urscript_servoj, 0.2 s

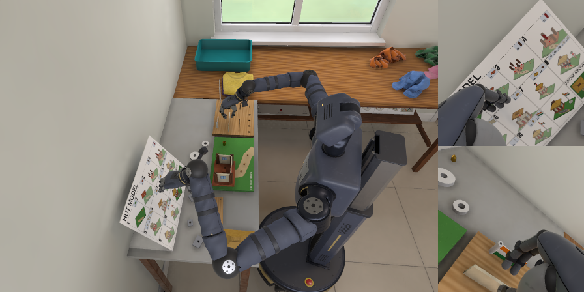R joints 81 72 -84 102 76 -53 19, 565 -354 92, 0 0 -100, 97 26 0, 20, tips 15 29 125, 24 64 125, 7 64 126, -10 41 66, -21 40 59. L joints 76 47 -48 105 59 -98 44, 574 243 243, 0 0 -100, -100 0 0, 96, tips 15 12 123, 21 -106 124, 4 -106 125, -13 -107 122, -28 -104 102. Torso joints 574. Base. Camera 201 717 1187, 24 -59 -77, -94 -33 -4
servoj([1.4111, 1.2597, -1.4587, 1.7840, 1.3186, -0.9192, 0.3273]) # right
rq_move(202) # right
set_thumb([0.015, 0.029, 0.125]) # right
set_index([0.024, 0.064, 0.125]) # right
set_middle([0.007, 0.064, 0.126]) # right
set_ring([-0.010, 0.041, 0.066]) # right
set_little([-0.021, 0.040, 0.059]) # right
servoj([1.3331, 0.8284, -0.8458, 1.8402, 1.0365, -1.7052, 0.7624]) # left
rq_move(0) # left
set_thumb([0.015, 0.012, 0.123]) # left
set_index([0.021, -0.106, 0.124]) # left
set_middle([0.004, -0.106, 0.125]) # left
set_ring([-0.013, -0.107, 0.122]) # left
set_little([-0.028, -0.104, 0.102]) # left
set_torso([0.574])
set_base([0.000, 0.000, 0.0000])

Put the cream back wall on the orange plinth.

servoj([1.4067, 1.2555, -1.4602, 1.7789, 1.3172, -0.9207, 0.3369]) # right
set_base([0.000, 0.000, 0.0001])
